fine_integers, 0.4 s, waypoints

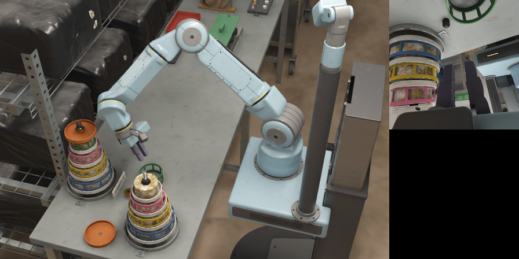R 480 189 154, -46 12 -88, -26 -97 0, 14. Base. Camera -85 1289 1382, 24 -70 -68, -95 -30 -3
47953,18877,15374,-29569,3880,7549,1383,0,0,0

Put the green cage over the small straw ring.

47069,11566,8321,-30381,3978,4922,1383,0,0,1
